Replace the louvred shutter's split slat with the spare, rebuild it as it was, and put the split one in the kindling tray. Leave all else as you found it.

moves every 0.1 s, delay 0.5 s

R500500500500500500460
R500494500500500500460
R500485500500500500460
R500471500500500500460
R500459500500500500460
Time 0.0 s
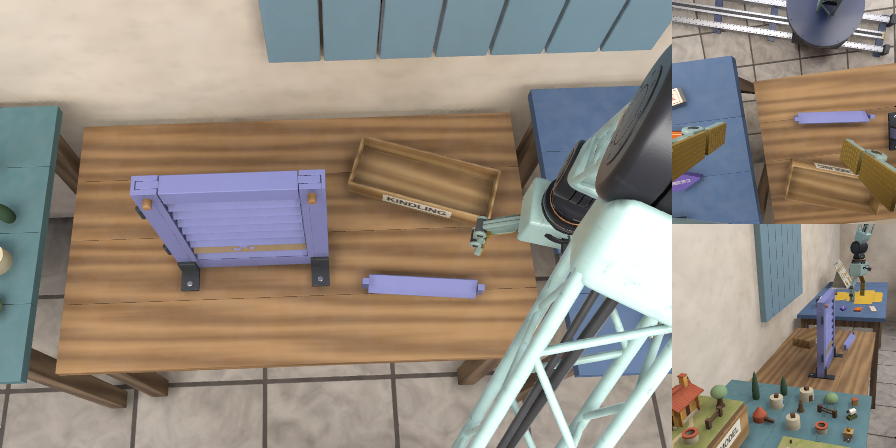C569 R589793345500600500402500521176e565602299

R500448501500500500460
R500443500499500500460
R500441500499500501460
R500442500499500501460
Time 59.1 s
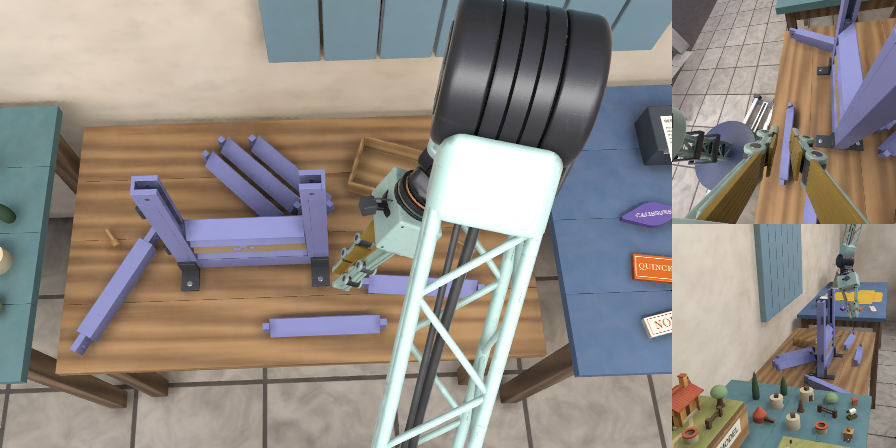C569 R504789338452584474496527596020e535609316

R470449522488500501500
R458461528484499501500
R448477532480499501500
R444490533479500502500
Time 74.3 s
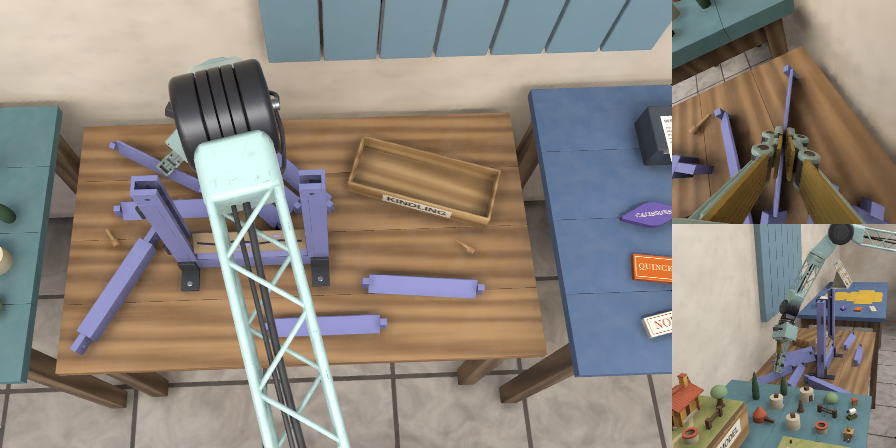C569 R402847418445583503544526586005e467680351

hold
hold
hold
R500500501500500500517
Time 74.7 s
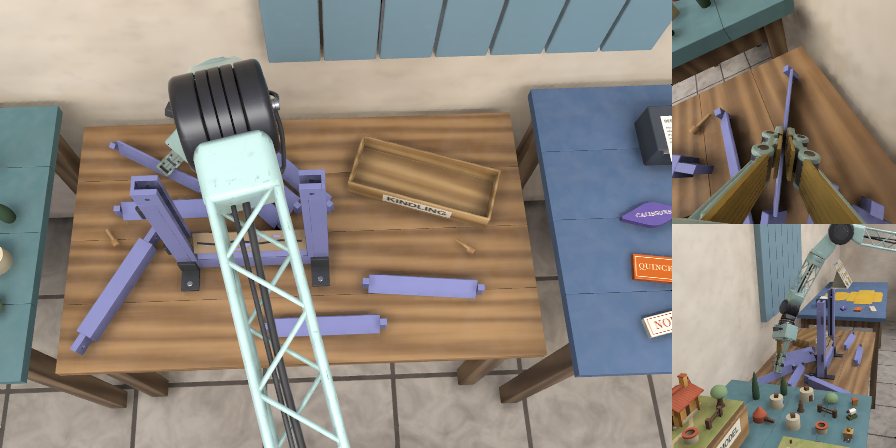C569 R402847418445583503544526586008e467680351

R502500505
R504500508
R504500507
hold
hold
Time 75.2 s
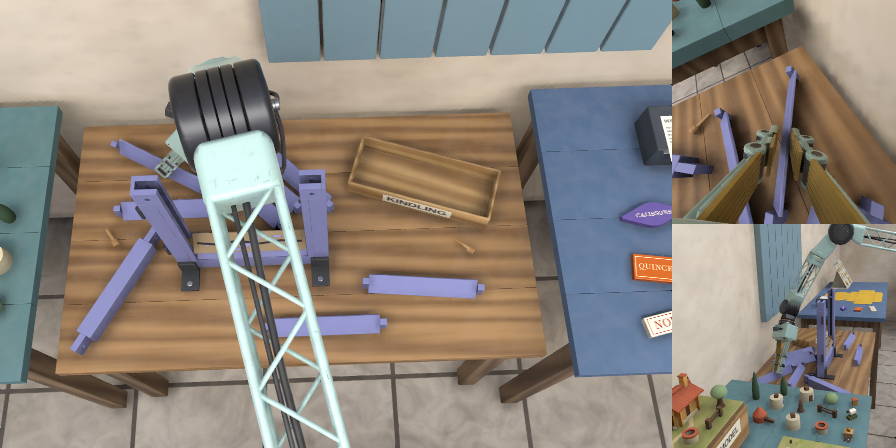C569 R402847418445583503544526586029e467680351

hold
R506490500
R512478499500500500483
R521465496498497501500
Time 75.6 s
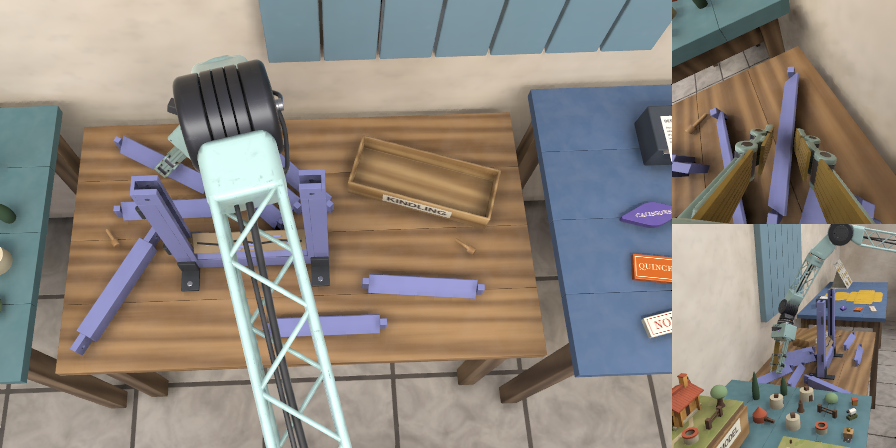C569 R403847421445583503544526586037e468681352

R528462491494494502500
R539467481488488503500
R547473469484483505500
R552484460483483505500
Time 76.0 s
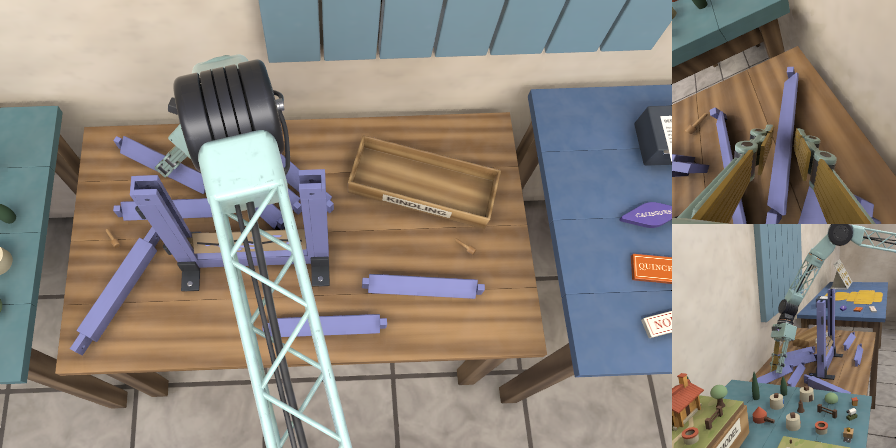C569 R404845421445583503544526586037e470677351

R554490454485486504500
R553493451486488503500
R553493452487488503500
R555491454486487502500
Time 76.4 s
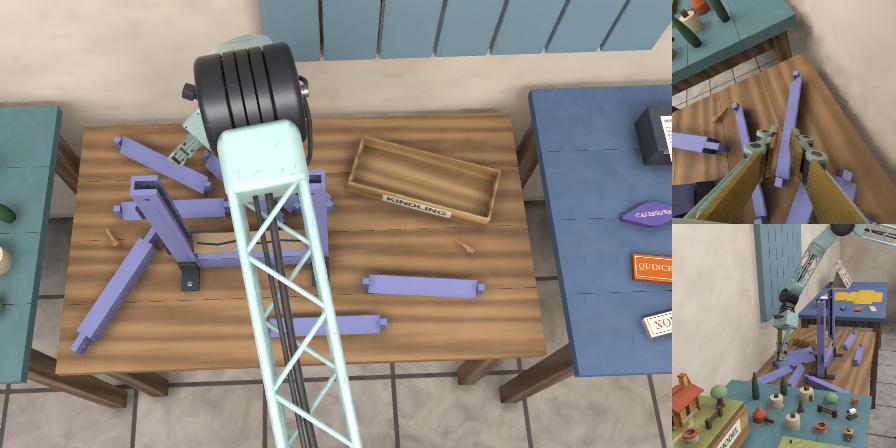C569 R420830414443581487531537588020e482670352

R555489457485486501500
R552489464485486500500
R545491471487487500500
R530495477489489500500
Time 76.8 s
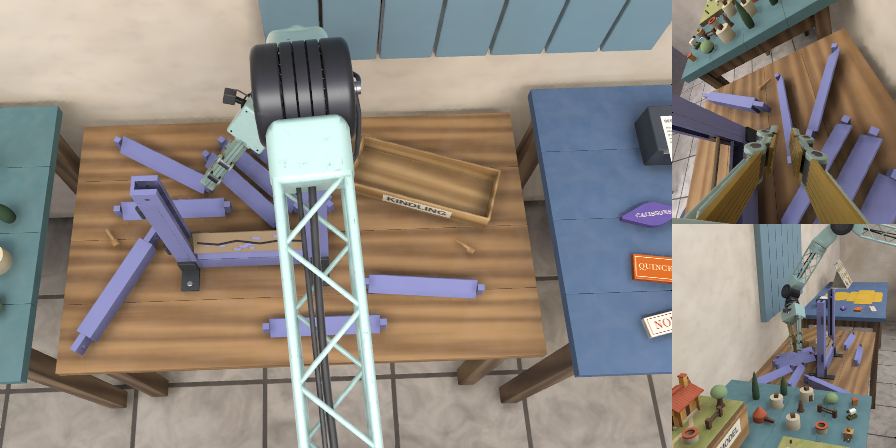C569 R438826397442575467517550585020e496669354

R515500478491491500500
R498508481
R487511484
R483512487498498499500
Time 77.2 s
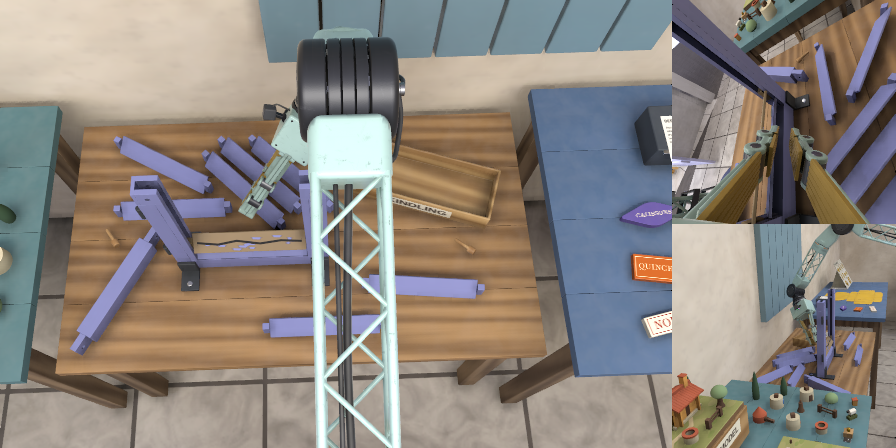C569 R462821380448566446502565576020e507671355

R486509490
R492505494
R497502498500500500480
hold
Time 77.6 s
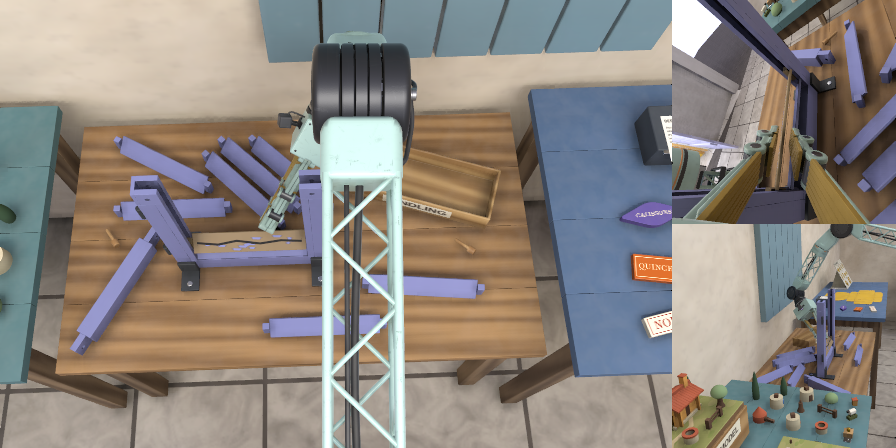C569 R465822373452562438497570572020e506676356

hold
hold
hold
hold
